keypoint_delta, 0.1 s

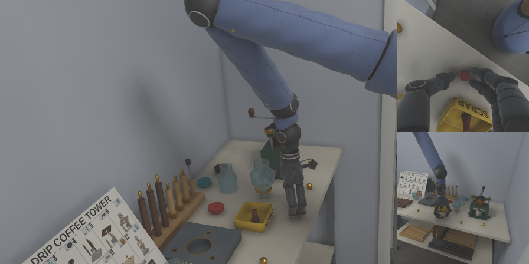R 209 815 1267, 1 100 0, 6 0 -100, 31, tips 0 -27 176, 15 26 178, -15 26 178. Base. Camera 1620, -5 37 93, 99 13 0

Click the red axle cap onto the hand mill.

R500502499499500501499500501t500500500i500500500m500500500
